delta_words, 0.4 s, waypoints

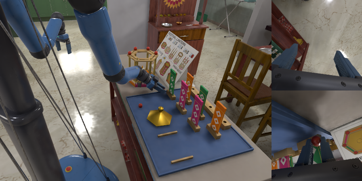R 198 694 1005, 80 60 3, 8 -15 99, 22. L -501 546 1260, 0 100 0, -87 0 49, 94. Base. Camera 1535, 2 57 82, 100 -3 0

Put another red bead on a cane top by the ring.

R left 44 up 6 near 27 tipnear 1 ccw 3 tipleft 27 close 5 L right 0 B500500500
